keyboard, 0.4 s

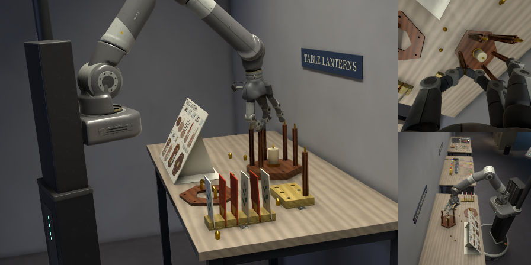R 196 408 1788, 9 99 9, 67 -13 74, 0, tips 0 -13 175, 30 99 175, 0 11 177, -30 94 177. Base. Camera 614, -1 23 97, 100 6 0

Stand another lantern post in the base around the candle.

> f26 w1 x1
